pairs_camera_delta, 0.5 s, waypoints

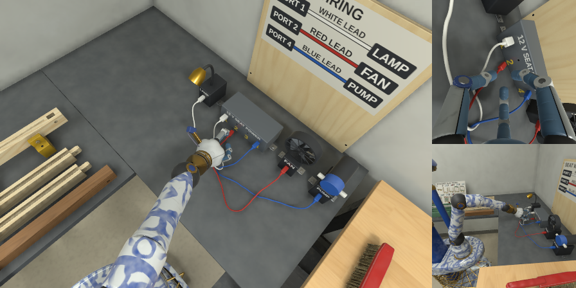R 25 -13 870, 41 -38 83, 90 3 -43, 30, tips 0 -23 147, 20 11 147, -20 11 146. Base. Camera 826, 4 -44 -90

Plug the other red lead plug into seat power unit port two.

position x=+3 y=+0 z=+3 rotation rx=-0.5 ry=-1.5 rz=-0.9 grip=+1 index index_x=+0 index_y=-1 index_z=+0 middle middle_x=+0 middle_y=+0 middle_z=+0 | base forward=+0 left=+0 turn_left=+0.0
